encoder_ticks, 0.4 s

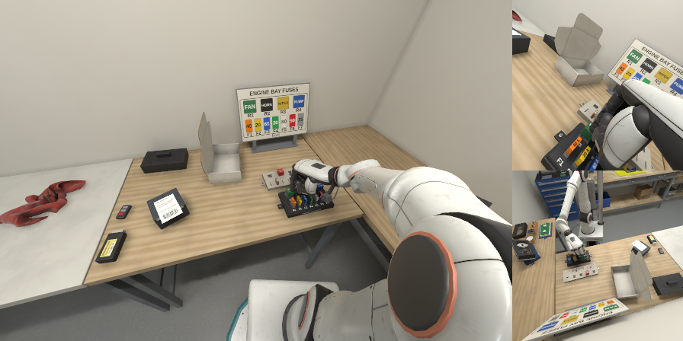R joints 24 -10 137 52 60 -119, 491 18 90, 15 24 -96, 79 56 26, 0, tips 30 63 114, 25 67 177, 9 62 106, -15 57 94, -31 55 85. Torso joints 430. Base. Camera 22 159 641, 72 2 -69, 3 -100 0
2324,1931,3603,2634,2732,698,0,30,63,114,25,67,177,9,62,106,-15,57,94,-31,55,85,430,0,0,2048

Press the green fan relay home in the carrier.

2324,1950,3621,2664,2715,660,0,30,63,114,25,68,177,9,62,106,-15,57,94,-31,56,85,430,0,0,2048
